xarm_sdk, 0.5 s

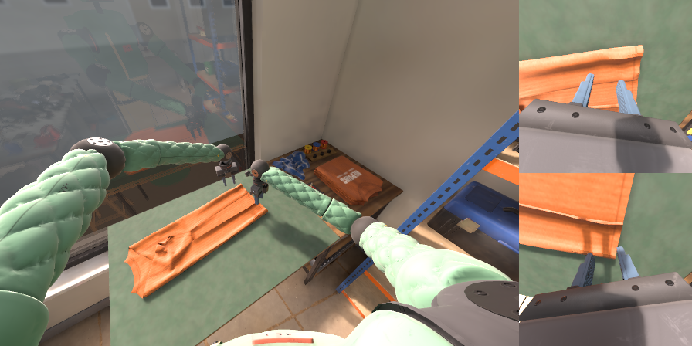R 755 -142 90, -8 4 -100, 75 -65 -8, 40. L 896 4 107, -6 -4 -100, 12 -99 3, 40. Base. Head -12 43. Camera 150 -19 877, 71 -15 -69, -20 -98 0
right.set_servo_cartesian([755.2, -141.9, 90.4, -175.1, 1.3, 49.2])
right.set_gripper_position(305)
left.set_servo_cartesian([895.6, 3.8, 107.0, 178.0, 3.7, 6.8])
left.set_gripper_position(311)
base.move(0.0, 0.0, 0.0)
head.move(-11.6, 43.0)

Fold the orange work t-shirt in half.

right.set_servo_cartesian([751.0, -144.9, 74.3, -176.6, 0.2, 31.2])
left.set_servo_cartesian([917.1, -36.2, 84.0, 182.5, 0.6, 25.4])
left.set_gripper_position(310)
head.move(-11.7, 43.0)
